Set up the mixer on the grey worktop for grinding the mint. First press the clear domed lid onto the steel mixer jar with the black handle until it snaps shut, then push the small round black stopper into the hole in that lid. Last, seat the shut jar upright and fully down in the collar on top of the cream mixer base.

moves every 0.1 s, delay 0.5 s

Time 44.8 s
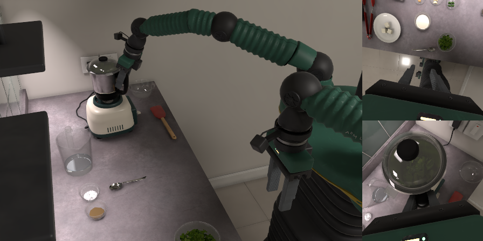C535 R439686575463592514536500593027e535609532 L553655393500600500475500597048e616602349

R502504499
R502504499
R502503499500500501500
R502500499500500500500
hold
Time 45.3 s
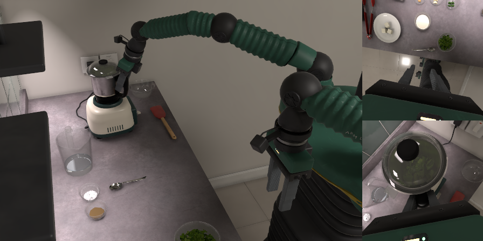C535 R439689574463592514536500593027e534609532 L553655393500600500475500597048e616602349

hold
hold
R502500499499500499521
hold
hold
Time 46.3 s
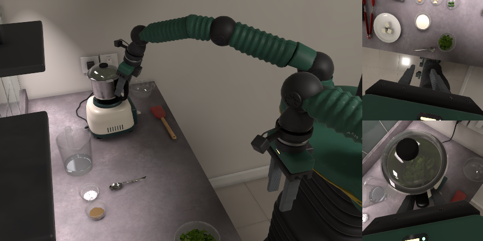C535 R439693574464592514536500593048e534612532 L553655393500600500475500597048e616602349

R526456491
R534458488e524455480
R538464486
R539472485
R535480487
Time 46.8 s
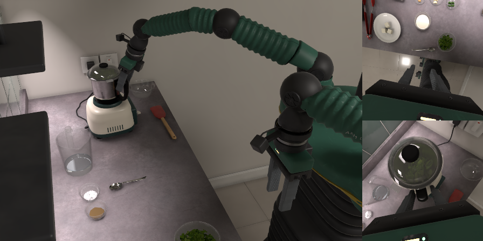C535 R442684573464592513536501593048e536606531 L553655393500600500475500597048e616602349

R526487491
R515493496
R507497499
hold
hold
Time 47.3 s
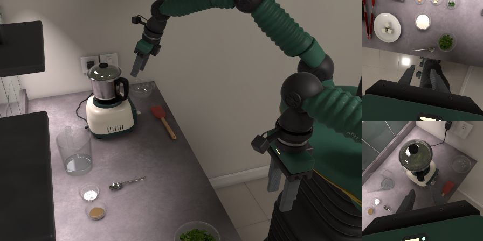C535 R460667566463592514536501593048e549582522 L553655393500600500475500597048e616601349

R501499500
hold
hold
R502498499
hold
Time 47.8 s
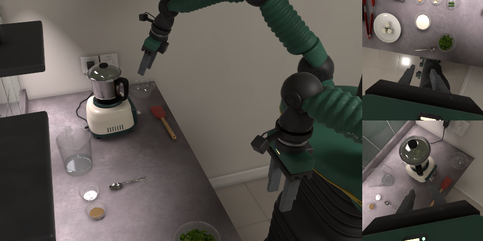C535 R465664564464592513536500593048e555576519 L553655393500600500475500597048e616601349

hold
hold
hold
hold
hold
hold
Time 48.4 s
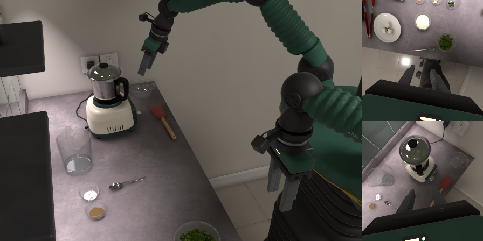C535 R465664564464592513536500593048e555576519 L553655393500600500475500597048e616601349

hold
hold
hold
hold
hold
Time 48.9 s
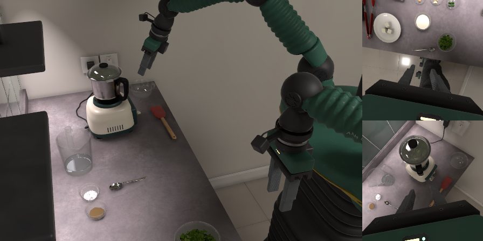C535 R465664564464592513536500593048e555576519 L553655393500600500475500597048e616601349

hold
hold
hold
hold
hold
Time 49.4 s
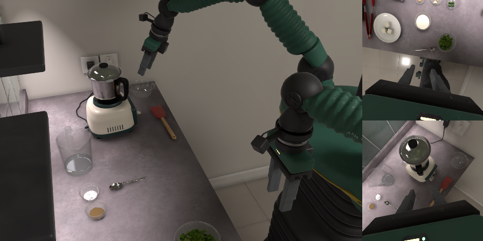C535 R465664564464592513536500593048e555576519 L553655393500600500475500597048e616601349

done
